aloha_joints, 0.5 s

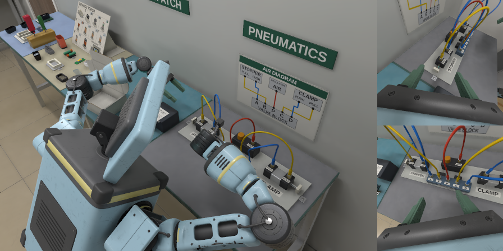R joints 150 51 -93 133 82 -70 59, 473 -130 198, 55 30 -78, 48 -88 0, 75. L joints 131 59 -90 86 132 -59 -50, 619 250 172, 27 -74 -61, -93 -36 1, 75. Torso joints 303. Base. Camera -73 -647 1035, 46 56 -69, 73 -68 -7
[2.284, 1.024, -1.568, 1.505, 2.297, -1.028, -0.871, 0.69, 2.625, 0.888, -1.625, 2.324, 1.431, -1.215, 1.027, 0.68, 0.303, 0.000, 0.000, 0.000]

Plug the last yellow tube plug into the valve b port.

done
